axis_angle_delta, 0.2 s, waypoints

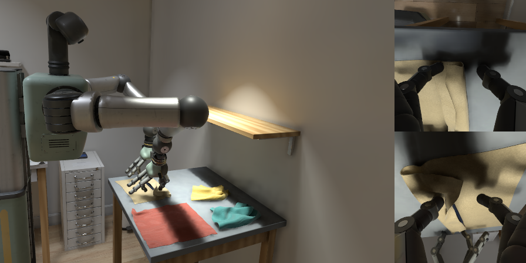R 407 21 34, -3 34 -94, -100 -2 3, 48, tips 0 -34 145, 23 103 129, 0 32 147, -23 101 131. L 438 221 19, -3 0 -100, 100 1 -3, 48, tips 0 34 145, 23 -103 129, 0 -32 146, -23 -100 131. Base. Camera 72 -1086 560, 42 88 -22, 91 -42 7

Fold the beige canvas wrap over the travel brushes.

right position: -0.1 0.2 -0.4; rotation: 0.96 -0.06 -0.29 1.7; gripper: 4.9; thumb: 0.0 0.0 0.0; index: 0.0 0.0 0.0; middle: 0.0 0.0 0.0; ring: 0.0 0.1 -0.1
left position: 0.0 0.0 -0.2; rotation: -0.21 -0.96 0.19 0.2; gripper: 5.1; thumb: 0.0 0.0 0.0; index: 0.0 0.0 0.0; middle: 0.0 -0.3 0.1; ring: 0.0 -0.3 -0.2
base: 0.0 0.0 0.0
